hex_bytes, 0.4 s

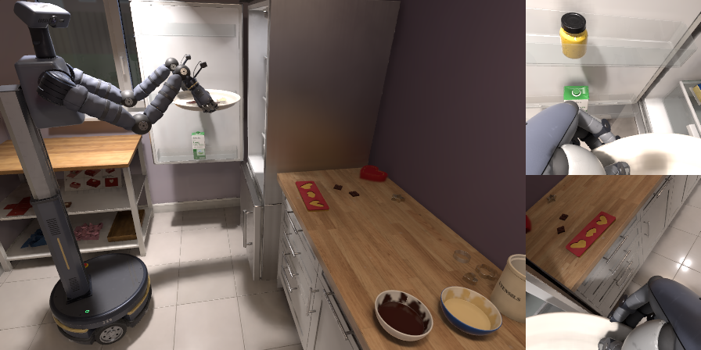R -232 386 1511, 39 70 60, 50 39 -77, 0, tips 16 40 123, 20 54 123, 4 50 117, -12 50 118, -25 51 105. L -375 386 1831, 71 70 -11, 25 -40 -88, 0, tips 18 -40 123, 23 -52 123, 5 -49 117, -12 -50 118, -25 -50 106. Base. Camera 764, 1 45 89, 100 -2 0

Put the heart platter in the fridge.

7F67FD808800800800FFF800800800800800800800800800800800800800800800800800800800800800FF4800800800800800800800800800800800800800800800B2280784E
